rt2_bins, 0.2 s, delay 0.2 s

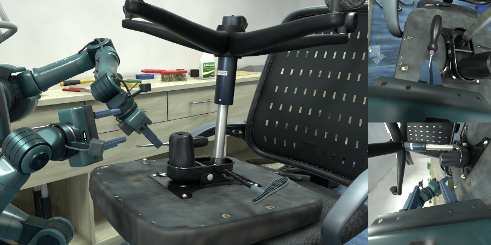R 472 -111 813, 50 87 0, 19 -11 -98, 50. L 524 110 714, 56 30 -77, 47 -88 1, 5. Camera 667 -841 988, -7 97 -22, 100 7 -1

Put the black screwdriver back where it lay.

0 128 128 128 128 128 128 139 130 130 115 128 128 128 255
